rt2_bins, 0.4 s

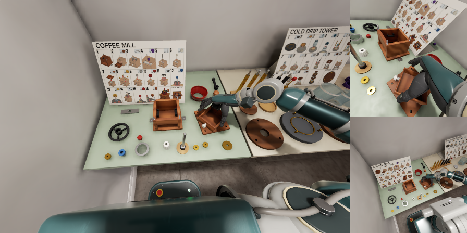R 397 -188 77, -22 26 -94, 78 63 -1, 96, tips 15 -12 123, 24 106 124, 6 106 125, -10 40 65, -21 40 57. Base. Camera 122 -9 518, 54 -3 -84, -7 -100 0

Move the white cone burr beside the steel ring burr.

0 128 130 131 128 128 133 0 128 131 128 128 127 128 128 127 128 128 128 128 128 128 129 128 128 128
